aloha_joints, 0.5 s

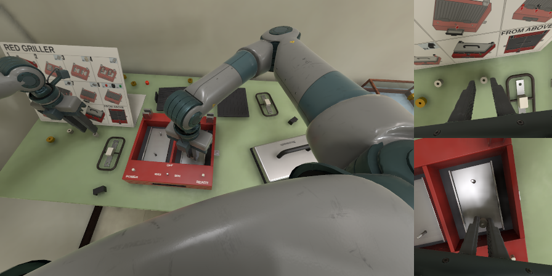R joints 78 21 -97 137 -105 91 -19, 352 -44 45, 0 0 -100, -69 -72 0, 16. L joints 94 52 -108 105 88 -74 30, 587 316 53, 0 -1 -100, -39 -92 1, 33. Torso joints 741. Base. Camera 118 -19 588, 46 -16 -87, -32 -95 0
[1.634, 0.902, -1.887, 1.827, 1.542, -1.292, 0.520, 0.26, 1.368, 0.358, -1.687, 2.396, -1.841, 1.586, -0.327, 0.13, 0.741, 0.000, 0.000, 0.000]

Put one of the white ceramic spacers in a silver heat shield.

[1.634, 0.902, -1.887, 1.827, 1.542, -1.292, 0.520, 0.26, 1.347, 0.359, -1.706, 2.381, -1.872, 1.580, -0.339, 0.07, 0.741, 0.000, 0.000, 0.000]
